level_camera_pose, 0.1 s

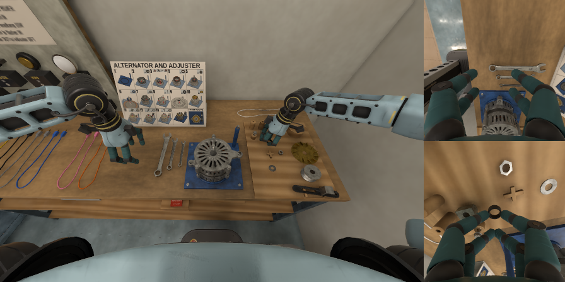R 237 520 381, -17 98 5, -27 0 -96, 18, tips 18 -16 131, 19 18 131, -19 7 130, -19 -5 130. L -258 413 253, 0 100 0, 1 0 100, 55, tips 19 35 132, 19 -36 131, -19 -35 131, -19 35 131. Base. Head 0 54. Camera 576, 0 81 58, 100 0 0
R559630345483598505473500404018t500500500i500500500m500500500r500500500 L435603313500600500501500600055t500500500i500500500m500500500r500500500 B500500500 E500500

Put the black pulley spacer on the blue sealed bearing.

R559617345483598505473500404003t500507498i500489496m500492496r500509495 L435603313500600501501499600055t500501500
